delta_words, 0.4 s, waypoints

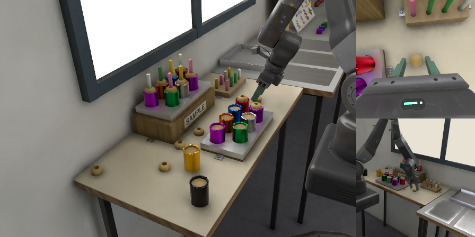R 258 576 1131, -35 91 22, 53 0 85, 52. Base. Camera 607, -3 50 86, 100 7 0

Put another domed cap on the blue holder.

R right 2 up 3 tipaway 14 tipleft 22 B500500500
